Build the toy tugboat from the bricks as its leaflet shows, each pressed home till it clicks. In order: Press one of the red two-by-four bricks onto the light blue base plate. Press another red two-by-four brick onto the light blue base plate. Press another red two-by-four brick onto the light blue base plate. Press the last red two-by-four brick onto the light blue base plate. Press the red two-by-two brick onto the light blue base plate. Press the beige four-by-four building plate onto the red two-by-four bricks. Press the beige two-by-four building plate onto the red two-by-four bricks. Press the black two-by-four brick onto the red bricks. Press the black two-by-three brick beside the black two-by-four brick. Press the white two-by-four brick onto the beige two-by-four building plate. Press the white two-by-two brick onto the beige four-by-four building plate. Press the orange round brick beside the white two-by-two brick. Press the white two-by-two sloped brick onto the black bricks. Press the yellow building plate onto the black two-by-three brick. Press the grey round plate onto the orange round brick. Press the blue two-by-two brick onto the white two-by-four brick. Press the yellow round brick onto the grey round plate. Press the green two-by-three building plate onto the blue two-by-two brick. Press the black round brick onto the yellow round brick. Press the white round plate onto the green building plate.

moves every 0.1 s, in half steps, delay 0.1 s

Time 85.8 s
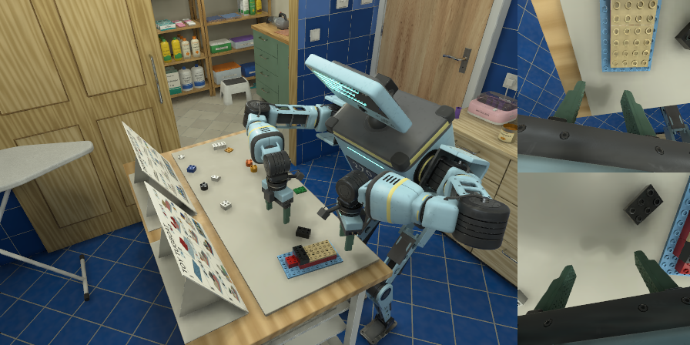C536 R505711481499600499562500422082e491652555 L555708444500600500497500600051e614640391

R454502608502474499500e493512615 L425516585500534500500
R454500608500472500500e502514614 L425518582501534502500
R452500609500472500500e511514612 L430522578501532502500
R452502609502474499500e518514609 L444526566501526502500
R453502607502474499500e525514602 L455528551501520502500
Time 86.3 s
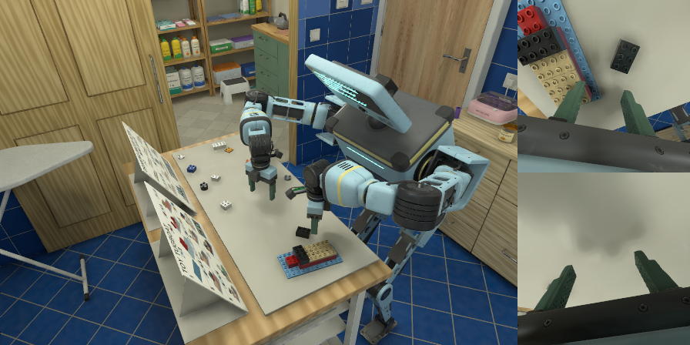C536 R490711514500600499581500442082e491655593 L534714468500600500530500596051e582642409

R453502607500472500500e534514603 L469526532500514500500
R454502608500472500500 L484522516
R452500609500472500500 L495512506500502503500
R454504608501472502500
R451504608501472502500
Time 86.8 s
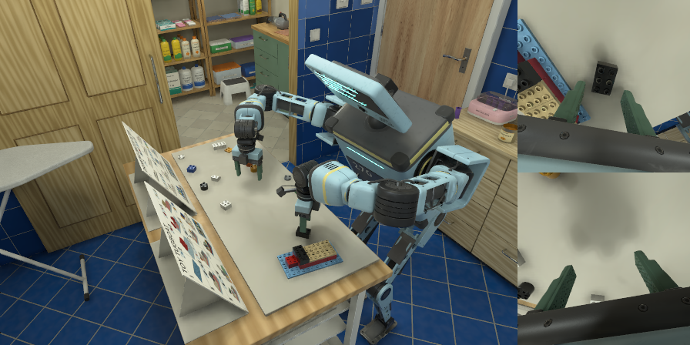C536 R477712544500600499594500465082e502661618 L530719473500600500536500593051e577645414

R451504608502474499500
R451502608500472500500
R453502607500472500500
R452504609501472502500
R452506609501472502500
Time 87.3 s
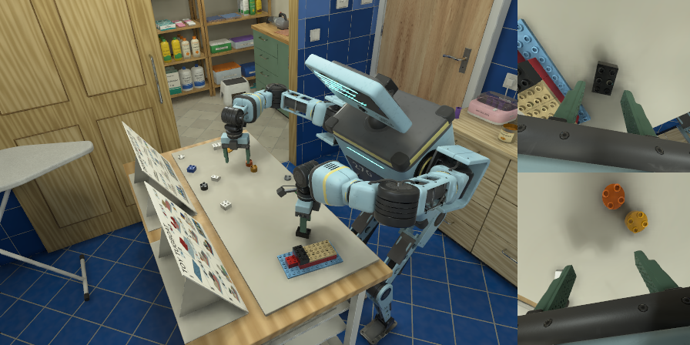C536 R465713570500600499599499487082e512665631 L530718473499600500536500593051e577645413

R451506608500472500500
R451504608500472500500
R451504608501472502500
R451506608501472502500
R450508606501474502500
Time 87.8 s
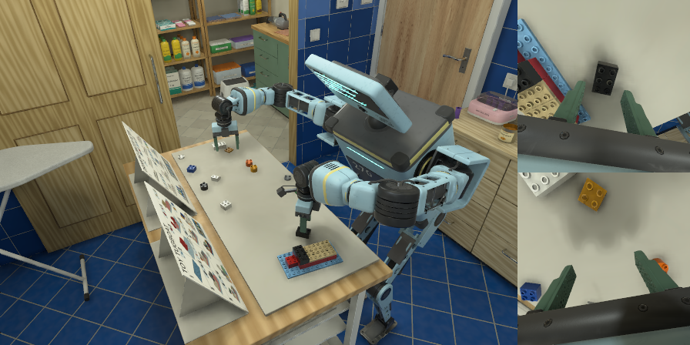C536 R450714603500600499599500516082e520667638 L530718473499600500536500593051e577645413

R452508602501474502500
R458510590501476502500
R464510574500480500500
R475508552500486500500
R485508530501490502500
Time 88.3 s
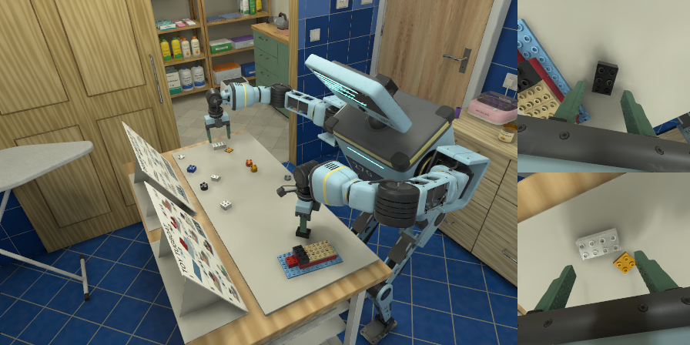C536 R440717626501600499594500534082e517667636 L530718473499600500536500593051e577645413

R492506513
hold
hold
hold
hold
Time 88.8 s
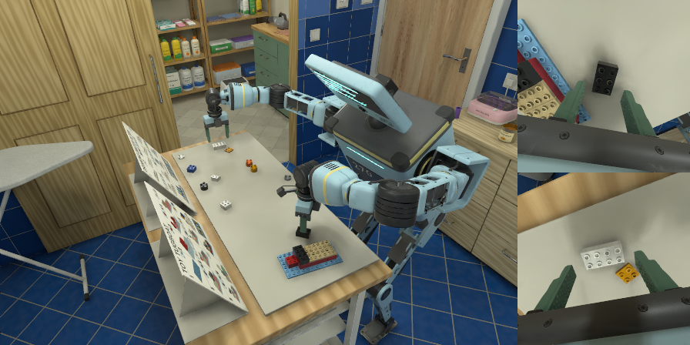C536 R439718628500600500593500536082e517667636 L530718473500600500536500593051e577645413

hold
R500498500
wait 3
L500508500
L499518498
L499530498
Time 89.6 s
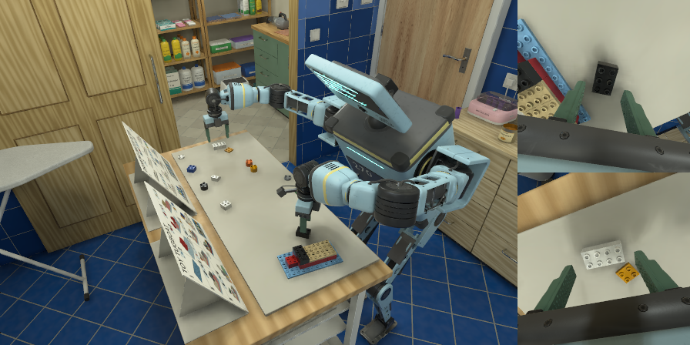C536 R439717628500600500593500536082e517667636 L530720473499600500536500593051e576646413

L498536501
L498532501
L500524500
hold
hold
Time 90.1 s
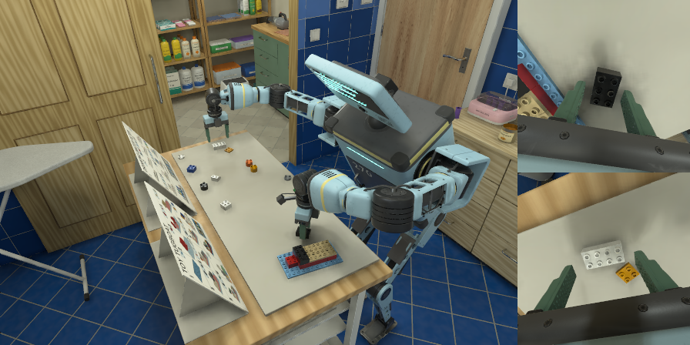C536 R439717628500600500593500536082e517667636 L530727473500600500536500593051e575650414

hold
L500500500500500500460
L500500500500500500460
L500500500500500500460
L500500500500500500469
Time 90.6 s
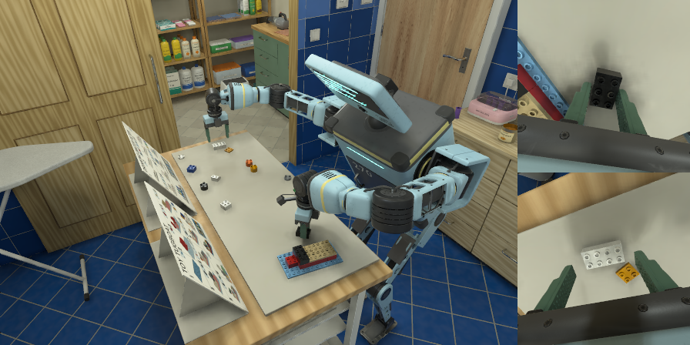C536 R439717628500600500593500536082e517667636 L530727473500600500536500593031e575650414

hold
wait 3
L499490498
L498474497500498500500
L492454486500492500500
L485442469500482500500
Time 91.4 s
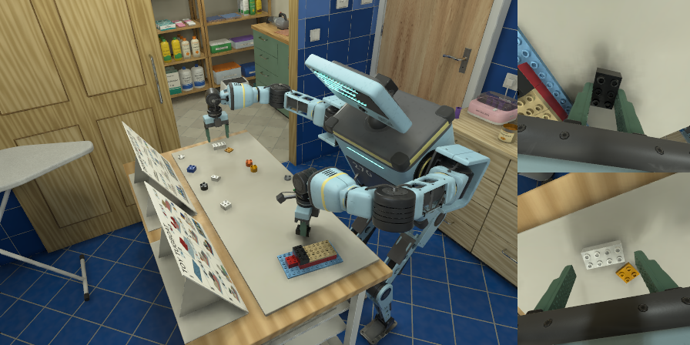C536 R439717628500600500593500536082e517667636 L529722471499600500534500594031e576647413

L473440441502466499500
L463450416502454499500e531474478
L457466403500446500500e527486479
L455484402500444500500e517500483
L460500416500450500500
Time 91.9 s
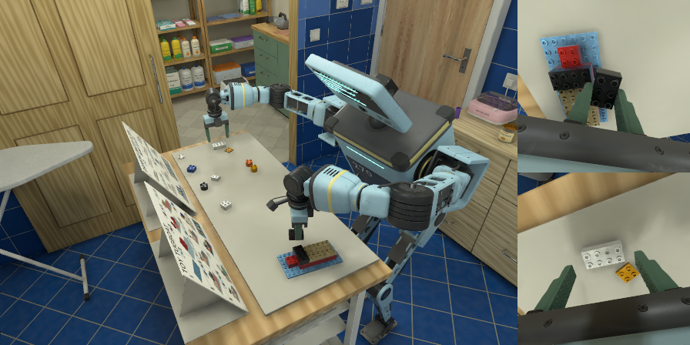C536 R439717628500600500593500536082e517667636 L519711450500600501492499600031e583643407

L467510433498460501500
L479516456498474501500
L488516476498488501500
L496510491500496500500
L499504498500498500500
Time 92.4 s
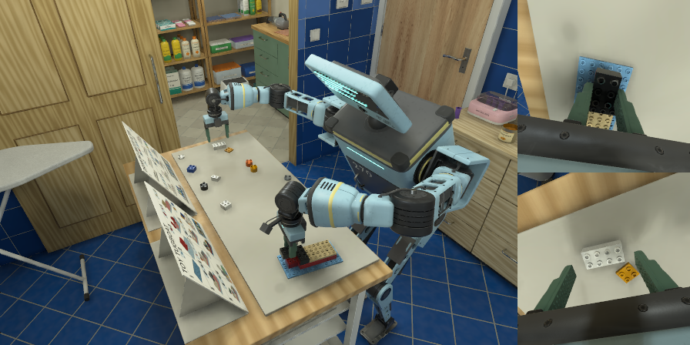C536 R439717628500600500593500536082e517667636 L514714439500600500470500596031e583646406

L500500500
hold
L500500500
R500508497 L500512500
R500518497 L501524502498498501500
R499530498 L501528502
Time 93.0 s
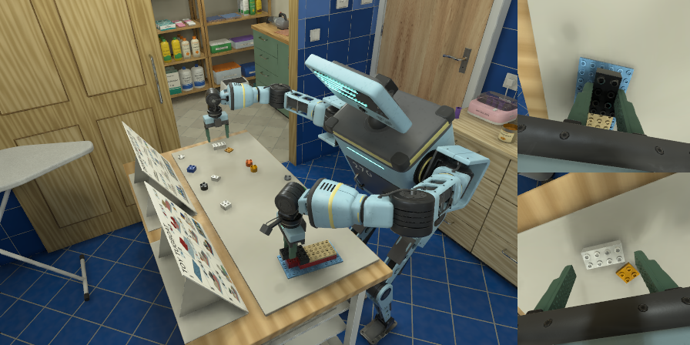C536 R439718627500600500593500536082e517668636 L514716439500600500470500595031e583647406

R499538498500498500500 L501522502
R500534497 L504516499
R500524497500500500460 L506512498
R500512500500500500460 L504508502
R500504500500500500460 L502506506
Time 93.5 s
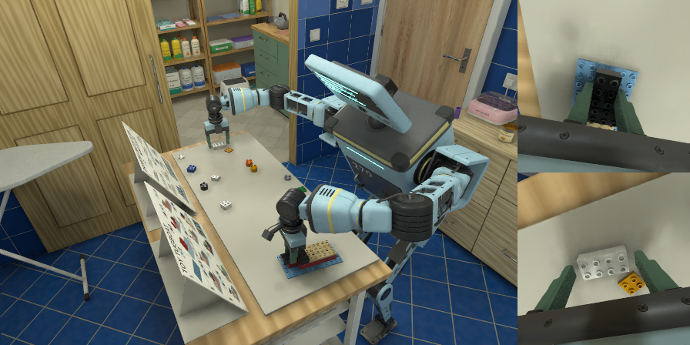C536 R439726627500600500593500537071e517669636 L515720439499600499469500595031e583649405

R500500500500500500460 L500504507500500500500
R500500500500500500490 L497506507
R500500500500500500490 L498516504
R500500500500500500490 L499524498
L498530497
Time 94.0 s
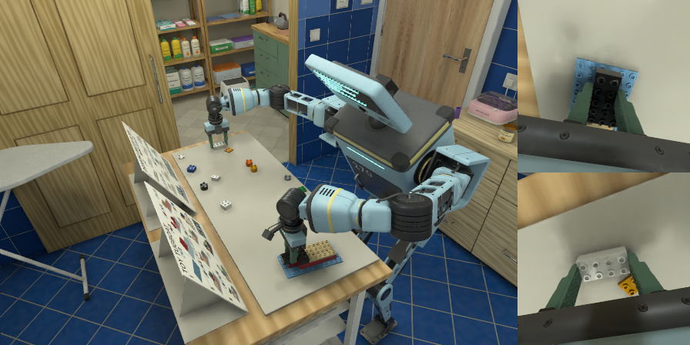C536 R439726627500600500593500537062e517669636 L515721440499600499469501595031e583649406

L499532498
L499532498
L499530498
L499518498
L499506498
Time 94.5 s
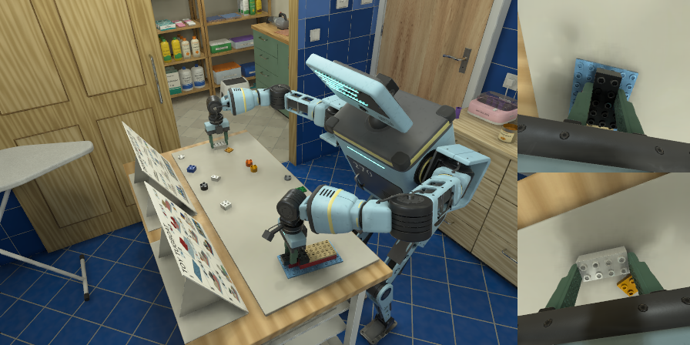C536 R440726627500600500593500537062e517669636 L515721440498600499469500595031e583649406

L499502498
hold
hold
hold
hold
R499502498
hold
hold
L499502498500500500514
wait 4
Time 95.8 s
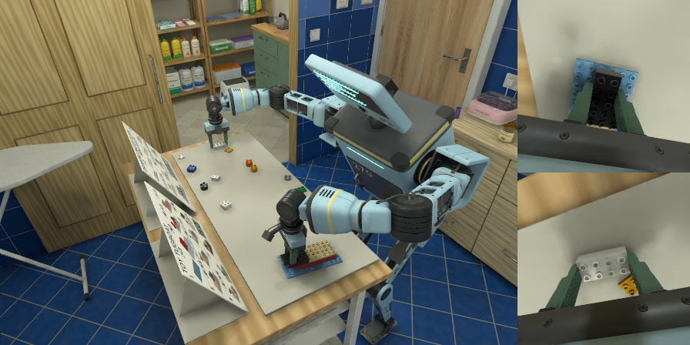C536 R439726627500600500593500537062e517669636 L515721440499600499469500595031e583649406

hold
hold
R500502500
R500496497 L500494500
R503488493500498500500 L502484499
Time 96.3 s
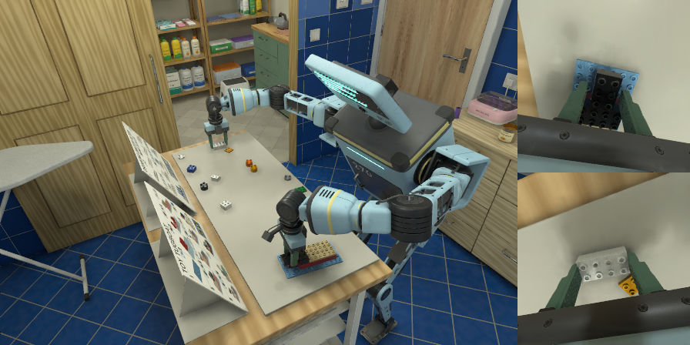C536 R439726627500600500593500537062e517669635 L515721439499600499469500595045e583649405

R511474480500494500500 L508470490
R523466459500490500500 L517454479
R534462434500484500500 L531446457e542470476
R544464410500480500500 L547450431e562470464
R551468398499476498500 L557462414502500499500
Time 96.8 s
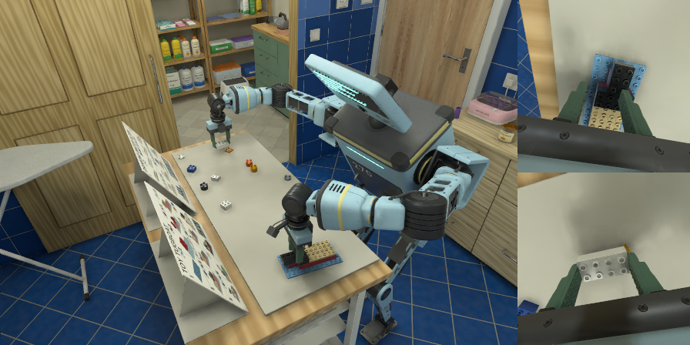C536 R446718613499600500588500548062e520668638 L521710430499600499469501595045e592643400

R555474393499474498500 L561476406
R555478390499474498500 L561486403500500497535
R554482389499474498500 L563496405
R554484389500474500500 L558504413
R555486390500474500500 L549512427500500500500e560510477
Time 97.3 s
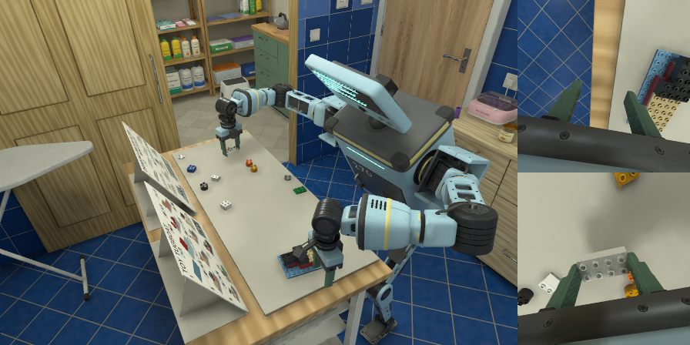C536 R461712583500600500574500568062e518667636 L537706405500600500469500595075e613645389

R555488390499474498500 L534516447
R554490389499474498500e457488459 L520514469
R553490392499474498500e451486451 L508512484
R553490392500474500500e450486447
R553494392500474500500e447488432
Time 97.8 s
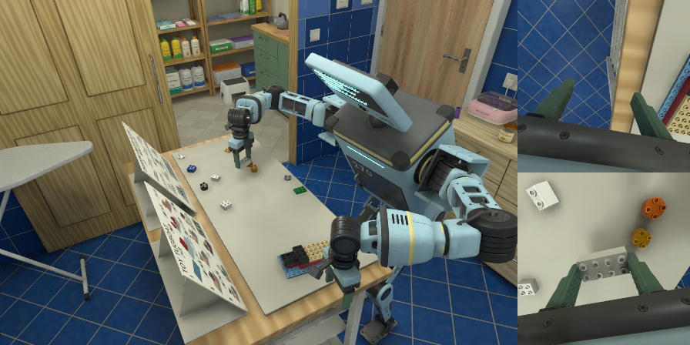C536 R475709556500600500557500582062e509665628 L543710396500600500469500595080e619646387

R552492390499474498500e447486425
R553494392499474498500e449486414
R555494390500474500500e452486407
R555494390498474501500 L500500500
R552496390499474498500
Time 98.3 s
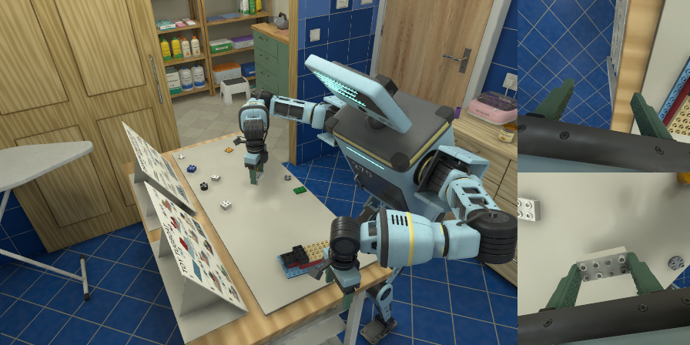C536 R491707523500600500533500594062e493661601 L543709397500600500469500595080e619647387

R552496390499474498500
R553498392500474500500e478490386
R555500390498474501500e489484383
R554500389497474500500
R552500390499474498500
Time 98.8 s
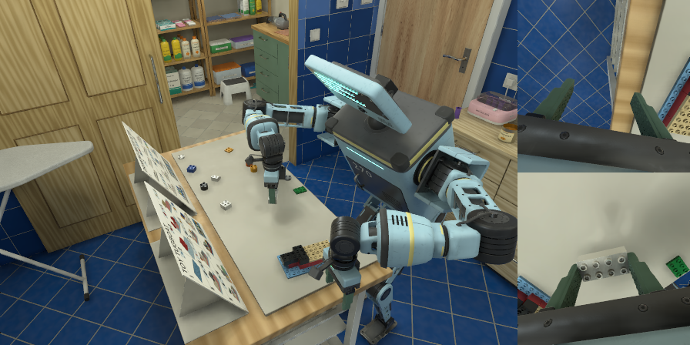C536 R506706493500600500509500600062e488658569 L543709397500600500469500595080e619647387

R552502390500474500500
R554502389498474501500
R555504390498474501500
R553508392498476501500
R552512393497476500500e550500394
